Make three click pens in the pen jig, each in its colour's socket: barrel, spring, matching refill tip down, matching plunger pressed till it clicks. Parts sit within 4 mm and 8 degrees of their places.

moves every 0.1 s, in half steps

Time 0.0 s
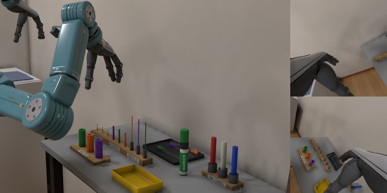C515 R470579585500600500558500582096t515488623i521606624m504606625e445585520 L396562683500600500442500418096t515512623i521394624m504394625e318532695

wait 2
R500502500 L500502500
Re493492492 Le498494501
Re488486486 Le497488502
R500500500e484482484 L500500500e496484500
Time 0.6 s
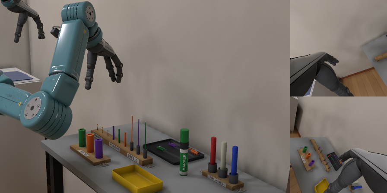C515 R470579585500600500558500582096t515488623i521606624m504606625e443584519 L396562683500600500442500418096t515512623i521394624m504394625e317530695

Re483482482 Le496486500
Re482478480 Le496482500
Re479474480 Le496478500
Re478472478 Le494476501
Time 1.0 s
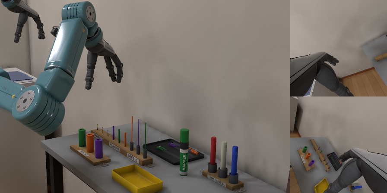C515 R470579585500600500558500582096t515488623i521606624m504606625e440579515 L396562683500600500442500418096t515512623i521394624m504394625e316526695

Re477470476 L500504500e496476500
R501502502e478468478 Le496474500
Re478466478 Le496472500
Re478462478 Le495470499
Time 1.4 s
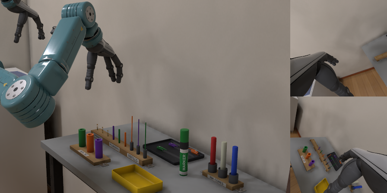C515 R470579585500600500558500582096t515488623i521606624m504606625e435573511 L396562683500600500442500418096t515512623i521394624m504394625e315521695

Re479462480 Le496472498
Re483466482 Le497476499
Re484466484 Le497476499
Re484466484 Le497476499
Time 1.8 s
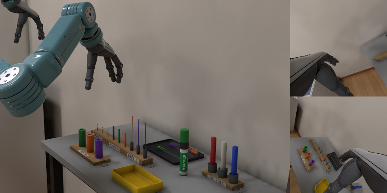C515 R470579585500600500557500582096t515488623i521606624m504606625e432565507 L396562683500600500442500418096t515512623i521394624m504394625e315516694

Re485466486 L500498500e499476498
Re488466486 Le499476498
Re489466488 Le499476498
R499498498e489466488 Le499476498
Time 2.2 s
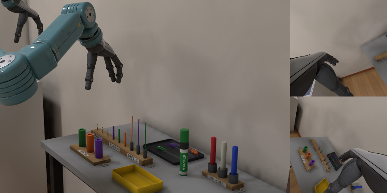C515 R470579585500600500558500582096t515488623i521606624m504606625e429558504 L396562683500600500442500418096t515512623i521394624m504394625e315511694

Re489464488 L499500498e501476497
Re491464489 Le501476497
Re493470492 Le501480497
Re495478496 Le500484500
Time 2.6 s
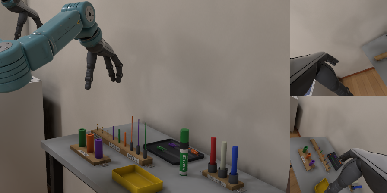C515 R470579585500600500557500582096t515488623i521606624m504606625e427551502 L396562683500600500442500418096t515512623i521394624m504394625e315506694

L500498500
hold
hold
hold
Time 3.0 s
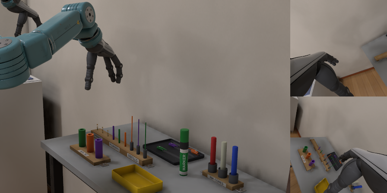C515 R470579585500600500558500582096t515488623i521606624m504606625e427550502 L396562683500600500442500418096t515512623i521394624m504394625e315505694

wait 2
R500498500
hold
B501497497
B505489488
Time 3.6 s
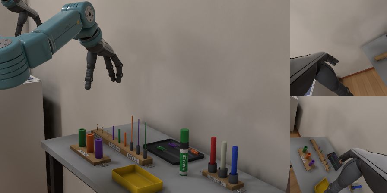C515 R470579584500600500558500582096t515488623i521606624m504606625e427550501 L396562682500600500442500418096t515512623i521394624m504394625e316505693

B510476474
B515463460
B518453449
B520447442
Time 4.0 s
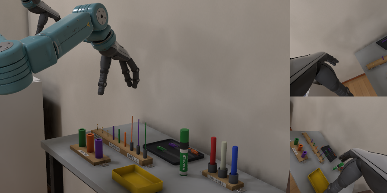C515 R482579569500600500565500576096t515488623i521606624m504606625e432550487 L416562673500600500435500424096t515512623i521394624m504394625e342505690

B521444440
B521445441
L500500500 B519450446
B516459454
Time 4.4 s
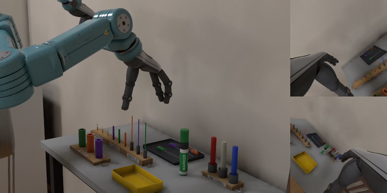C515 R503579530500600500579500562096t515488623i521606624m504606625e437550463 L460562645500600500421500438096t515512623i521394624m504394625e385505679

B512470466
B507482480
hold
hold
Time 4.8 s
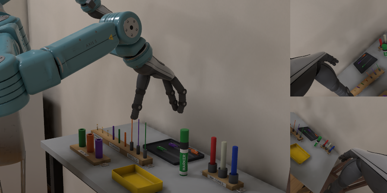C515 R508579515500600500583500556096t515488623i521606624m504606625e438550453 L473562633500600500417500444096t515512623i521394624m504394625e401505672

hold
hold
hold
hold
